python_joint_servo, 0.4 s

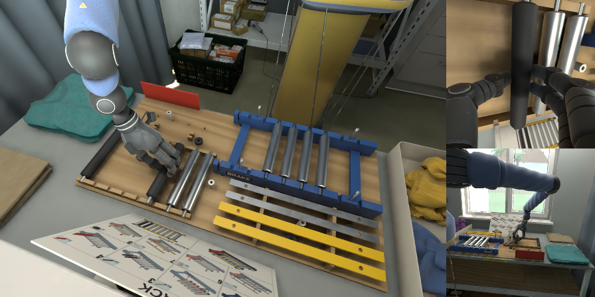R joints 92 56 -123 82 -48 21 34, 798 -484 58, 3 33 -94, 8 94 33, 26, tips 0 -24 176, 15 24 178, -15 24 178. Torso joints 823. Base. Camera 1105 -225 653, -57 -14 -81, -25 97 0
arm.servo_j([1.602, 0.974, -2.139, 1.426, -0.840, 0.363, 0.597])
arm.gripper.move(0.026)
arm.move_thumb(0.000, -0.024, 0.176)
arm.move_index(0.015, 0.024, 0.178)
arm.move_middle(-0.015, 0.024, 0.178)
torso.move(0.823)
base.move(0.000, 0.000, 0.000)

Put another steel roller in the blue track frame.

arm.servo_j([1.650, 1.005, -2.170, 1.399, -0.871, 0.411, 0.544])
arm.gripper.move(0.011)
arm.move_thumb(0.000, -0.005, 0.169)
arm.move_index(0.015, 0.009, 0.173)
arm.move_middle(-0.015, 0.008, 0.173)
base.move(0.000, 0.000, 0.001)
